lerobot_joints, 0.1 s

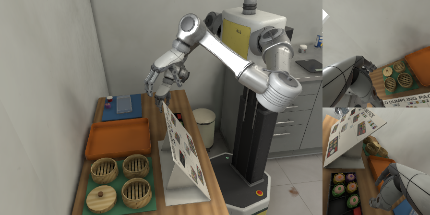R joints 19 44 -55 131 14 -71 46, 481 -130 962, 1 1 -100, 88 47 2, 23, tips 14 23 134, 16 78 136, 7 47 79, -11 44 70. L joints 63 64 -34 124 64 -98 63, 625 256 1329, 0 0 -100, -100 0 0, 104, tips 9 10 133, 25 -112 135, 7 -113 135, -11 -113 131. Torso joints 890. Base. Camera 921 1012 1769, -29 -79 -55, -92 38 -6
{"right_j1.pos": 18.7, "right_j2.pos": 44.3, "right_j3.pos": -54.9, "right_j4.pos": 130.8, "right_j5.pos": 14.0, "right_j6.pos": -71.0, "right_j7.pos": 45.6, "right_grip.pos": 23, "right_thumb_x.pos": 14.0, "right_thumb_y.pos": 22.7, "right_thumb_z.pos": 134.1, "right_index_x.pos": 16.4, "right_index_y.pos": 78.0, "right_index_z.pos": 135.5, "right_middle_x.pos": 7.0, "right_middle_y.pos": 46.7, "right_middle_z.pos": 79.2, "right_ring_x.pos": -10.7, "right_ring_y.pos": 43.7, "right_ring_z.pos": 70.2, "left_j1.pos": 62.6, "left_j2.pos": 64.3, "left_j3.pos": -34.5, "left_j4.pos": 124.3, "left_j5.pos": 64.4, "left_j6.pos": -97.8, "left_j7.pos": 63.0, "left_grip.pos": 100, "left_thumb_x.pos": 8.8, "left_thumb_y.pos": 9.9, "left_thumb_z.pos": 133.1, "left_index_x.pos": 24.9, "left_index_y.pos": -112.5, "left_index_z.pos": 134.8, "left_middle_x.pos": 6.5, "left_middle_y.pos": -112.6, "left_middle_z.pos": 135.3, "left_ring_x.pos": -11.3, "left_ring_y.pos": -113.1, "left_ring_z.pos": 131.3, "t1.pos": 890.1, "forward.pos": 0.0, "left.pos": 0.0, "turn_left.pos": 0.0}

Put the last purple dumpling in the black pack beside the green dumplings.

{"right_j1.pos": 19.4, "right_j2.pos": 48.4, "right_j3.pos": -50.6, "right_j4.pos": 127.1, "right_j5.pos": 19.0, "right_j6.pos": -66.4, "right_j7.pos": 44.0, "right_grip.pos": 22, "right_thumb_x.pos": 13.8, "right_thumb_y.pos": 22.8, "right_thumb_z.pos": 134.1, "right_index_x.pos": 16.4, "right_index_y.pos": 77.9, "right_index_z.pos": 135.5, "right_middle_x.pos": 7.0, "right_middle_y.pos": 46.8, "right_middle_z.pos": 79.7, "right_ring_x.pos": -10.7, "right_ring_y.pos": 43.6, "right_ring_z.pos": 71.0, "left_j1.pos": 62.6, "left_j2.pos": 64.3, "left_j3.pos": -34.5, "left_j4.pos": 124.3, "left_j5.pos": 64.4, "left_j6.pos": -97.8, "left_j7.pos": 63.0, "left_grip.pos": 100, "left_thumb_x.pos": 8.8, "left_thumb_y.pos": 9.9, "left_thumb_z.pos": 133.1, "left_index_x.pos": 24.9, "left_index_y.pos": -112.5, "left_index_z.pos": 134.8, "left_middle_x.pos": 6.5, "left_middle_y.pos": -112.6, "left_middle_z.pos": 135.3, "left_ring_x.pos": -11.3, "left_ring_y.pos": -113.1, "left_ring_z.pos": 131.3, "t1.pos": 890.1, "forward.pos": 0.2, "left.pos": -0.1, "turn_left.pos": 0.0}
